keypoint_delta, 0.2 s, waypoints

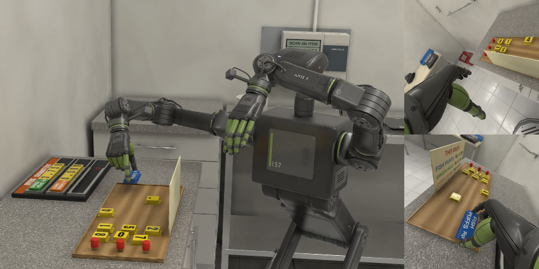R -206 609 1703, 28 96 -2, -9 1 -100, 54, tips 15 0 125, 15 94 126, 7 44 63, -10 42 57, -22 41 51. L 112 433 1471, 0 100 0, 55 0 83, 96, tips 15 12 123, 21 -106 124, 4 -106 125, -13 -107 122, -28 -104 102. Base. Camera 671, 1 27 96, 100 -3 0

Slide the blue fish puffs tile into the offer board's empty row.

R466501553504498486507499516t500517501i501484501m500500500r500501499l500500500 L500500501500500499500500499 B500500500
